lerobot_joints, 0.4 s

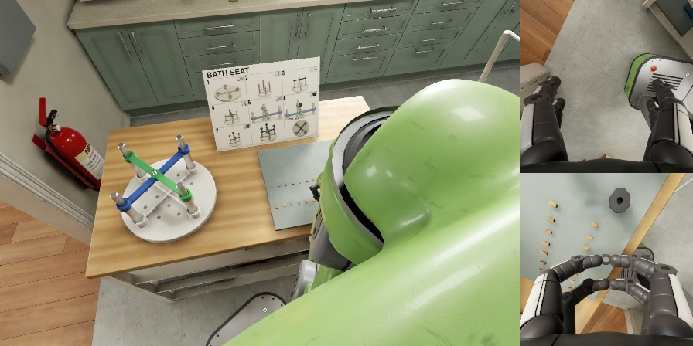R joints 59 -51 72 82 134 130 -104, 219 -428 918, 1 0 -100, -100 3 -1, 9, tips 19 -12 131, 18 12 131, -18 10 129, -18 -3 129. L joints 70 -24 28 78 30 -99 58, 173 461 735, 0 0 -100, 14 -99 0, 126, tips 18 74 147, 18 -74 147, -18 -74 147, -18 74 147. Torso joints 797. Base. Head -40 57. Camera 83 -43 1630, 41 -35 -84, -64 -76 0
{"right_j1.pos": 59.2, "right_j2.pos": -51.2, "right_j3.pos": 72.5, "right_j4.pos": 82.0, "right_j5.pos": 133.5, "right_j6.pos": 129.5, "right_j7.pos": -103.9, "right_grip.pos": 7, "right_thumb_x.pos": 18.7, "right_thumb_y.pos": -12.3, "right_thumb_z.pos": 131.4, "right_index_x.pos": 18.4, "right_index_y.pos": 12.4, "right_index_z.pos": 131.0, "right_middle_x.pos": -18.4, "right_middle_y.pos": 10.4, "right_middle_z.pos": 128.8, "right_ring_x.pos": -18.4, "right_ring_y.pos": -3.2, "right_ring_z.pos": 128.7, "left_j1.pos": 70.4, "left_j2.pos": -23.6, "left_j3.pos": 27.8, "left_j4.pos": 78.2, "left_j5.pos": 30.1, "left_j6.pos": -98.8, "left_j7.pos": 57.7, "left_grip.pos": 100, "left_thumb_x.pos": 18.4, "left_thumb_y.pos": 74.0, "left_thumb_z.pos": 146.6, "left_index_x.pos": 18.4, "left_index_y.pos": -74.1, "left_index_z.pos": 146.6, "left_middle_x.pos": -18.4, "left_middle_y.pos": -74.1, "left_middle_z.pos": 146.5, "left_ring_x.pos": -18.4, "left_ring_y.pos": 74.0, "left_ring_z.pos": 146.6, "t1.pos": 796.6, "forward.pos": 0.0, "left.pos": 0.0, "turn_left.pos": 0.0, "pan.pos": -40.1, "tilt.pos": 57.3}

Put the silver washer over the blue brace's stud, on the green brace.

{"right_j1.pos": 50.8, "right_j2.pos": -32.2, "right_j3.pos": 78.2, "right_j4.pos": 62.8, "right_j5.pos": 126.7, "right_j6.pos": 141.0, "right_j7.pos": -103.5, "right_grip.pos": 0, "right_thumb_x.pos": 18.7, "right_thumb_y.pos": -7.6, "right_thumb_z.pos": 128.9, "right_index_x.pos": 18.4, "right_index_y.pos": 5.2, "right_index_z.pos": 127.5, "right_middle_x.pos": -18.4, "right_middle_y.pos": 8.9, "right_middle_z.pos": 128.3, "right_ring_x.pos": -18.4, "right_ring_y.pos": -1.8, "right_ring_z.pos": 128.1, "left_j1.pos": 70.4, "left_j2.pos": -23.6, "left_j3.pos": 27.7, "left_j4.pos": 78.1, "left_j5.pos": 30.2, "left_j6.pos": -98.8, "left_j7.pos": 57.6, "left_grip.pos": 100, "left_thumb_x.pos": 18.4, "left_thumb_y.pos": 74.0, "left_thumb_z.pos": 146.6, "left_index_x.pos": 18.4, "left_index_y.pos": -74.1, "left_index_z.pos": 146.5, "left_middle_x.pos": -18.4, "left_middle_y.pos": -74.1, "left_middle_z.pos": 146.5, "left_ring_x.pos": -18.4, "left_ring_y.pos": 74.1, "left_ring_z.pos": 146.5, "t1.pos": 796.6, "forward.pos": 0.0, "left.pos": 0.1, "turn_left.pos": 0.0, "pan.pos": -40.1, "tilt.pos": 57.3}
